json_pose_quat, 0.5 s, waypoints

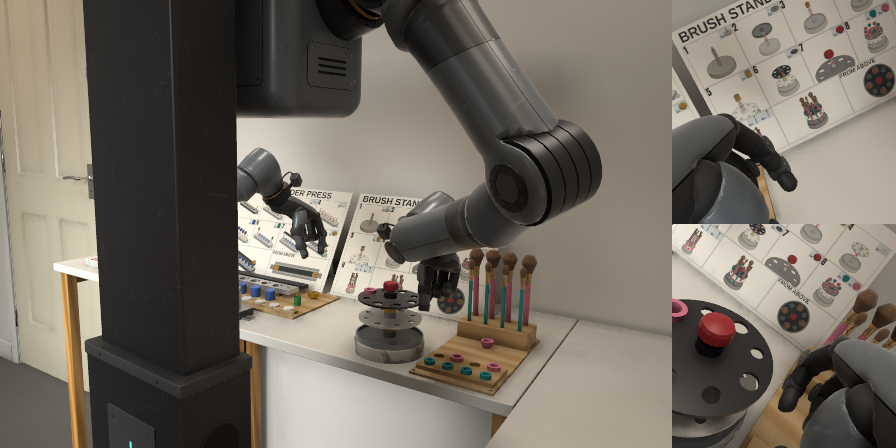R 389 -110 918, 0 11 -99, 98 21 3, 15, tips 17 25 108, 26 68 109, 6 44 75, -13 40 67. L 417 209 975, 0 -26 -97, -99 -10 2, 20, tips 17 -21 123, 26 -71 124, 6 -44 75, -13 -40 67. Base. Camera -528 -605 1250, 77 61 -17, 62 -78 1
{"right": {"position": [0.389, -0.110, 0.918], "rotation": [0.033, -0.628, -0.776, -0.045], "gripper": 0.015, "thumb": [0.017, 0.025, 0.108], "index": [0.026, 0.068, 0.109], "middle": [0.006, 0.044, 0.075], "ring": [-0.013, 0.040, 0.067]}, "left": {"position": [0.417, 0.209, 0.975], "rotation": [0.096, 0.736, -0.664, 0.088], "gripper": 0.020, "thumb": [0.017, -0.021, 0.123], "index": [0.026, -0.071, 0.124], "middle": [0.006, -0.044, 0.075], "ring": [-0.013, -0.040, 0.067]}, "base": [0.000, 0.000, 0.000]}

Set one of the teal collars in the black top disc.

{"right": {"position": [0.376, -0.202, 0.841], "rotation": [0.061, -0.689, -0.719, -0.061], "middle": [0.006, 0.044, 0.074]}, "left": {"thumb": [0.017, -0.020, 0.123], "index": [0.025, -0.070, 0.124], "middle": [0.006, -0.044, 0.074]}}
